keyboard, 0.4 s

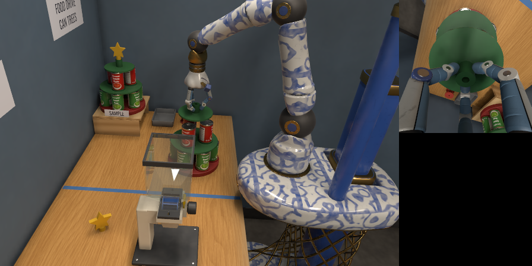R 13 535 1058, 1 100 1, -100 1 8, 24, tips 0 -20 146, 18 10 145, -18 10 146. Base. Camera 797, 3 53 85, 100 -5 0

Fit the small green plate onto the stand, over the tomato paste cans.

> f5 x15
